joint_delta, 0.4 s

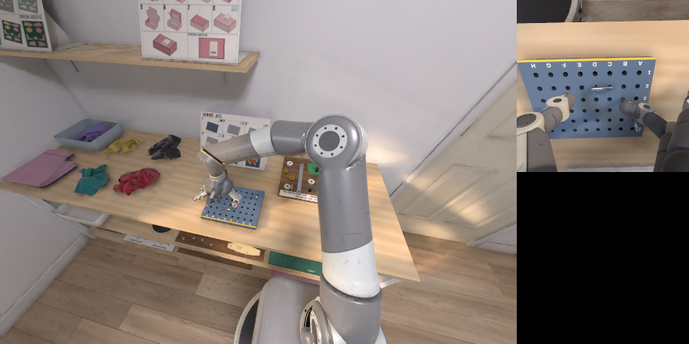R joints -10 42 54 100 -58 68 -26, 421 425 91, 0 1 -100, 7 100 1, 67, tips 0 -56 176, 30 125 157, 0 34 162, -30 125 157. Torso joints 648. Base. Camera 18 174 758, 67 15 -72, 21 -98 0

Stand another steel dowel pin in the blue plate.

R531521543506460522238472t500518484i500500500m500488498r500500500 B500500500
